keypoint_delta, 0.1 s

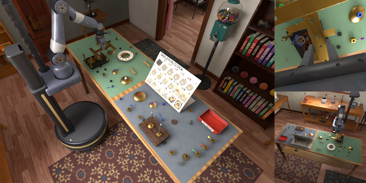R -325 920 1299, 0 100 0, 60 0 -80, 32. Base. Camera 1099, 0 77 64, 100 1 0

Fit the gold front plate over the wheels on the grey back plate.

R449499512506500490492501509 B500500500
